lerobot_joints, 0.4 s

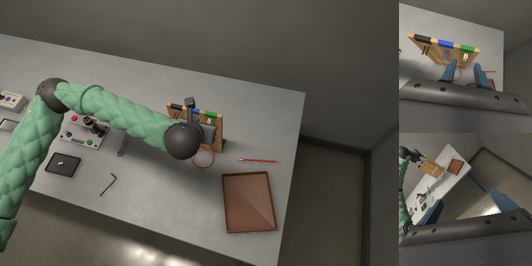R joints 84 43 -49 105 -72 75 16, 747 -87 438, 17 78 -60, 80 -46 -37, 110. L joints -21 98 35 108 -124 108 93, 629 764 309, 10 70 -71, 99 -14 0, 40. Torso joints 571. Camera 745 319 1038, -15 49 -86, 98 17 -7
{"right_j1.pos": 84.3, "right_j2.pos": 42.7, "right_j3.pos": -49.0, "right_j4.pos": 105.1, "right_j5.pos": -71.9, "right_j6.pos": 74.6, "right_j7.pos": 15.5, "right_grip.pos": 100, "left_j1.pos": -20.6, "left_j2.pos": 98.4, "left_j3.pos": 34.7, "left_j4.pos": 108.0, "left_j5.pos": -124.2, "left_j6.pos": 107.7, "left_j7.pos": 93.1, "left_grip.pos": 36, "t1.pos": 571.3}

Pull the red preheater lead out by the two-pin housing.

{"right_j1.pos": 84.3, "right_j2.pos": 42.7, "right_j3.pos": -49.0, "right_j4.pos": 105.1, "right_j5.pos": -71.9, "right_j6.pos": 74.6, "right_j7.pos": 15.5, "right_grip.pos": 100, "left_j1.pos": -21.6, "left_j2.pos": 96.5, "left_j3.pos": 32.7, "left_j4.pos": 106.2, "left_j5.pos": -126.8, "left_j6.pos": 104.6, "left_j7.pos": 92.4, "left_grip.pos": 23, "t1.pos": 571.4}
